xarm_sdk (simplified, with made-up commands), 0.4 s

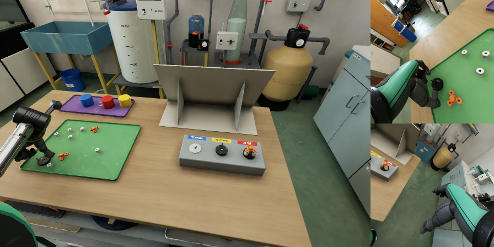R 381 -321 257, -1 0 -100, 100 0 -1, 96, tips 15 -12 123, 21 106 124, 4 106 125, -13 107 122, -28 104 102. L 326 638 33, -1 1 -100, 17 -98 -1, 31, tips 16 -15 108, 16 -79 109, 6 -44 75, -10 -40 66, -22 -39 59. Base. Head 17 39. Camera 103 25 532, 71 23 -66, 30 -96 -1
right.set_servo_cartesian([381.3, -320.8, 257.1, -179.4, 0.1, 90.2])
right.set_gripper_position(850)
right.move_thumb(15.0, -12.0, 123.1)
right.move_index(21.1, 105.6, 124.2)
right.move_middle(4.0, 106.2, 125.3)
right.move_ring(-12.5, 106.7, 121.6)
right.move_little(-28.1, 104.4, 102.2)
left.set_servo_cartesian([326.2, 637.5, 32.6, -179.5, 0.7, 10.0])
left.set_gripper_position(274)
left.move_thumb(15.7, -15.2, 107.8)
left.move_index(16.0, -78.5, 108.5)
left.move_middle(6.4, -43.9, 74.5)
left.move_ring(-9.9, -40.4, 65.9)
left.move_little(-21.6, -39.1, 59.4)
base.move(0.0, 0.0, 0.0)
head.move(17.2, 39.0)

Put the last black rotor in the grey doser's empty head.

right.move_thumb(14.9, -11.9, 123.1)
left.set_servo_cartesian([325.6, 637.6, 5.7, -179.5, 0.7, 10.0])
left.set_gripper_position(276)
left.move_thumb(15.7, -15.4, 107.9)
left.move_middle(6.4, -43.9, 73.8)
left.move_ring(-9.9, -40.5, 65.8)
left.move_little(-21.4, -39.1, 59.4)
base.move(0.1, 0.0, 0.0)
